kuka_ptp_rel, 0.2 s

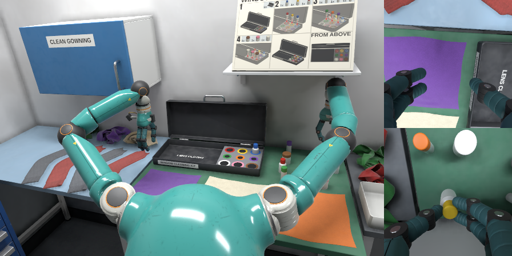R joints 133 80 -77 43 93 -109 -84, 601 -518 108, 1 1 -100, 22 98 1, 12, tips 0 -14 145, 12 14 147, -12 15 147. L joints 153 82 -83 101 -60 107 43, 473 237 168, 0 0 -100, 98 -22 0, 59, tips 0 39 145, 12 -38 147, -12 -37 146. Torso joints 263. Base. Camera -530 -111 698, 90 14 -42, 12 -99 -8

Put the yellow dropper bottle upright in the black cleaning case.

R: PTP_REL {A1 0.30, A2 2.06, A3 1.77, A4 8.34, A5 1.46, A6 -1.56, A7 6.89}
R: GRIP(0.0)
L: GRIP(59.7)
